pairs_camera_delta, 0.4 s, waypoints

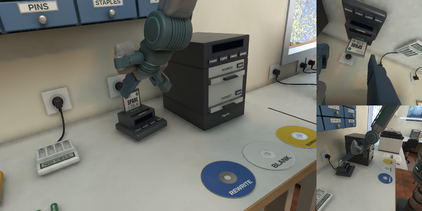R -92 -39 636, -45 45 77, -72 33 -61, 90. Camera 359, -9 -91 -40

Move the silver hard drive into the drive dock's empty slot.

position x=-5 y=+2 z=+10 rotation rx=+1.8 ry=+0.1 rz=+1.3
